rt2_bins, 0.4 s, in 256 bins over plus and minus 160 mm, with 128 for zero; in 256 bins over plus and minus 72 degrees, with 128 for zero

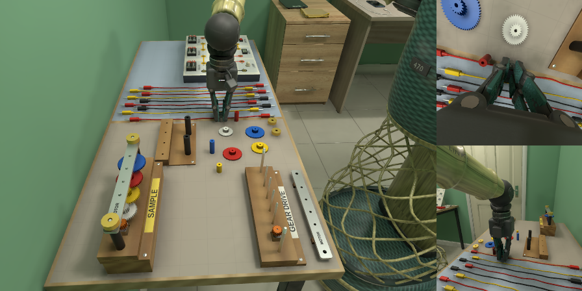R 681 -119 22, 0 0 -100, 99 -13 0, 12. Camera 817 577 499, -14 -75 -65, -98 18 1

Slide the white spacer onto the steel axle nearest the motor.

0 128 130 137 128 128 128 255
